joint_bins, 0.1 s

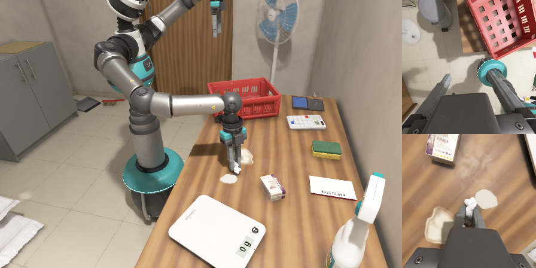R joints 69 42 -68 61 63 -87 67, 531 -336 23, 10 -14 -98, -77 -64 1, 15. L joints 133 60 -101 103 117 -111 45, 340 262 321, 1 0 -100, 0 -100 0, 80. Torso joints 128. Camera 625 -997 621, -25 78 -57, 96 27 -5

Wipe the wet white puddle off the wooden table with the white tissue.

128 127 128 125 128 129 126 35 128 128 128 128 128 128 128 255 128
